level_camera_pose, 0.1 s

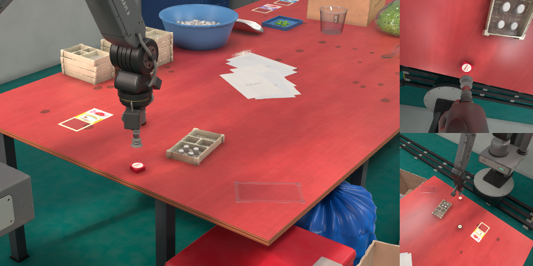R -120 620 1227, 0 100 0, 99 0 -13, 40. Base. Camera 680, 1 43 90, 100 -2 0
R470655557500600500599500487040 B500500500

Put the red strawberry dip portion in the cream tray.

R470656557
